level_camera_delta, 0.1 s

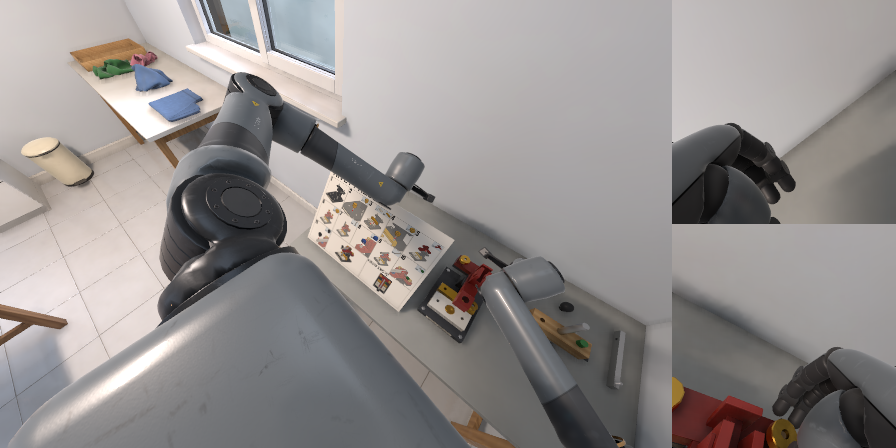R 461 607 230, 0 100 0, 86 0 52, 34, tips 17 21 124, 26 72 124, 6 72 125, -13 40 67. L 199 558 511, -17 98 9, -50 -1 -86, 35, tips 16 -21 124, 26 -72 125, 6 -73 125, -13 -40 67. Base. Head 50 55. Camera 1534, 0 82 57, 100 0 0

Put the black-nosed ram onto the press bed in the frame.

R500492500t500500500i500499500m500501500r500500499 L500500500500500500499t500500500i500500500m500500500r500500500 B500500500
